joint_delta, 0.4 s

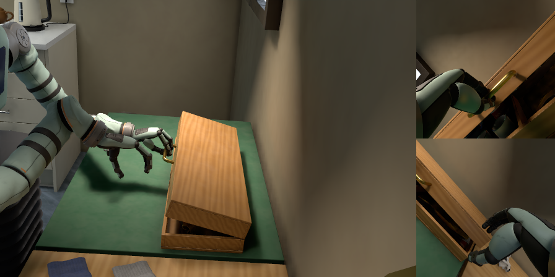R joints 43 52 -36 132 52 -102 92, 496 -166 963, 30 3 -95, 95 8 30, 50, tips 12 8 105, 18 71 106, 3 71 105. L joints 30 23 -42 108 -18 -72 86, 563 85 897, 71 0 -71, -71 0 -71, 0, tips 13 -35 104, 19 -41 105, 4 -40 103. Torso joints 238. Base. Camera 630 -1145 1483, 3 92 -40, 100 0 8

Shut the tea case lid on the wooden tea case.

R500500500502500498501501t500500500i500500500m500500500 L495501497500496503502500t501483492i497513494m500501499 B500500500
